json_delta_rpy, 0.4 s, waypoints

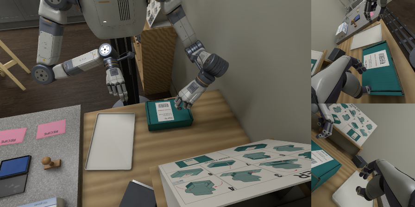R 404 -35 141, 50 5 -87, 86 8 50, 28, tips 15 26 124, 23 68 125, 6 68 125, -10 40 66, -21 39 59. L 497 234 134, -2 4 -100, -30 95 5, 41, tips 15 -19 125, 24 -75 125, 7 -75 126, -10 -40 66, -21 -39 60. Base. Camera 899 -7 747, -57 15 -81, 23 97 2

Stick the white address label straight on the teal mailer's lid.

{"right": {"position": {"x": -0.2, "y": -0.3, "z": 0.0}, "rotation": {"roll": 0.0, "pitch": -0.1, "yaw": 0.0}, "thumb": {"thumb_x": 0.3, "thumb_y": 0.1, "thumb_z": 0.0}, "ring": {"ring_x": 0.0, "ring_y": 0.1, "ring_z": -0.1}, "little": {"little_x": -0.1, "little_y": 0.3, "little_z": -0.9}}, "left": {"position": {"x": 35.9, "y": 47.1, "z": 17.0}, "rotation": {"roll": 1.7, "pitch": 0.1, "yaw": 7.4}, "thumb": {"thumb_x": -0.4, "thumb_y": 0.8, "thumb_z": -0.8}, "index": {"index_x": 0.0, "index_y": 0.2, "index_z": 0.2}, "middle": {"middle_x": -0.6, "middle_y": -0.4, "middle_z": 0.2}, "ring": {"ring_x": -0.1, "ring_y": -0.1, "ring_z": 0.3}, "little": {"little_x": 0.0, "little_y": 0.2, "little_z": 0.2}}}
